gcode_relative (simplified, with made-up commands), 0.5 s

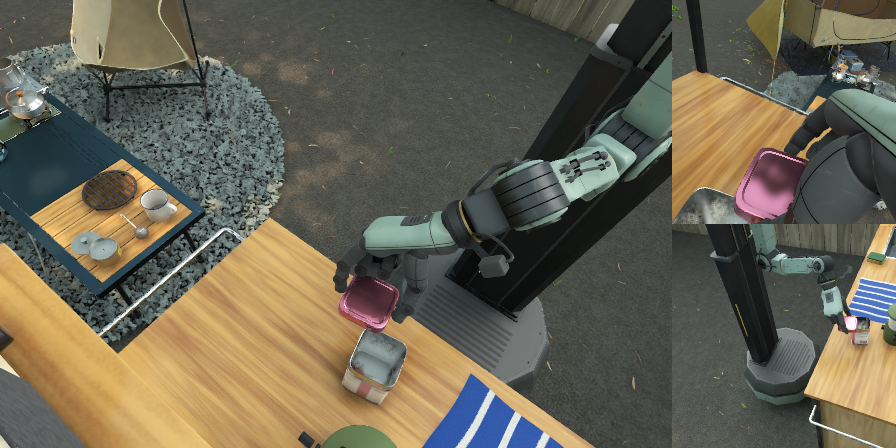R 523 -191 960, 43 7 -90, 18 -98 1, 51, tips 20 9 149, 19 104 150, 8 54 76, -14 52 67. Camera 793 -107 1523, -50 -30 -82, -60 79 8

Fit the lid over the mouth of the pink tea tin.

G91 G1 X-5.6 Y23.7 Z-2.4 A0.1 B0.0 C0.5 S35.5
